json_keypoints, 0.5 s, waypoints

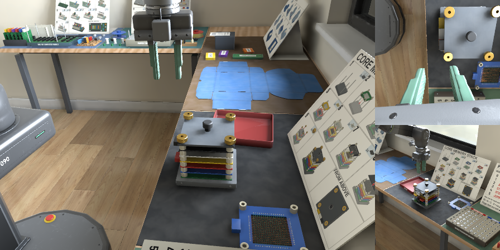R 575 48 1021, 0 0 -100, 98 22 0, 35. Base. Camera 789 -516 1241, -26 83 -50, 96 27 -4
{"arm": {"points": [575.2, 48.2, 1140.6, 548.0, 42.1, 1020.7, 601.7, 54.3, 1020.5]}, "base": [0.0, 0.0, 0.000]}

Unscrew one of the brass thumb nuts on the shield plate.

{"arm": {"points": [604.0, 31.6, 1052.6, 586.5, 52.6, 932.6, 620.8, 9.6, 932.7]}}
